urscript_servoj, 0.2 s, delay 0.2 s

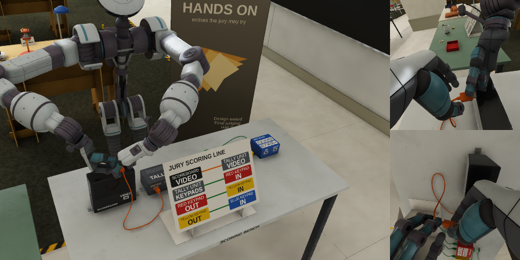R joints 101 70 -103 106 111 -44 144, 691 -261 253, 47 85 -22, -13 -17 -98, 0, tips 23 43 153, 24 72 155, 9 55 82. L joints 109 2 -117 54 -21 54 137, 734 -248 273, -36 -14 -92, -23 97 -5, 37, tips 21 -29 153, 30 -86 154, 6 -86 155. Torso joints 557. Base. Camera 1810 -551 1268, -70 41 -58, 47 88 6
servoj([1.7552, 1.2152, -1.7893, 1.8490, 1.9428, -0.7651, 2.5185]) # right
rq_move(255) # right
set_thumb([0.023, 0.043, 0.153]) # right
set_index([0.024, 0.072, 0.155]) # right
set_middle([0.009, 0.055, 0.082]) # right
servoj([1.8974, 0.0290, -2.0361, 0.9507, -0.3737, 0.9431, 2.3941]) # left
rq_move(177) # left
set_thumb([0.021, -0.029, 0.153]) # left
set_index([0.030, -0.086, 0.154]) # left
set_middle([0.006, -0.086, 0.155]) # left
set_torso([0.557])
set_base([0.000, 0.000, 0.0000])

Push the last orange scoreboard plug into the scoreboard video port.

servoj([1.7555, 1.2154, -1.7897, 1.8495, 1.9417, -0.7650, 2.5198]) # right
set_thumb([0.023, 0.048, 0.152]) # right
set_index([0.024, 0.067, 0.153]) # right
servoj([1.9063, 0.0474, -2.0527, 1.0296, -0.3850, 0.8805, 2.4196]) # left
rq_move(201) # left
set_thumb([0.022, -0.035, 0.153]) # left
set_index([0.030, -0.081, 0.154]) # left
set_middle([0.006, -0.079, 0.155]) # left
set_base([0.000, 0.000, 0.0002])
